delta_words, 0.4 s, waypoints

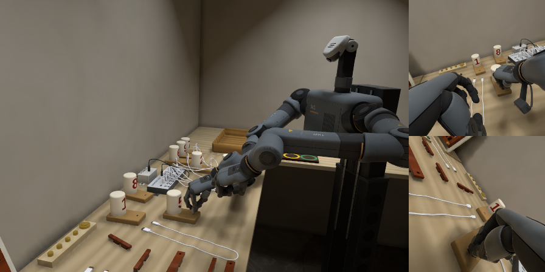R -20 554 1031, -20 97 14, -96 -17 -22, 0, tips 12 41 124, 23 44 122, 6 58 127, -14 43 56. L 88 422 881, 6 92 38, 99 -1 -14, 9, tips 17 -28 107, 26 -64 109, 6 -44 75, -13 -40 66. Base. Camera 607, 1 26 97, 100 -3 0

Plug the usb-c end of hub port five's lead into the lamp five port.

R left 1 down 7 tipaway 0t510537481i499488493m500477488r500500500 L left 1 down 1 near 1 tipaway 0 close 1t500500500i500500500m500500500r500500499 B500500500
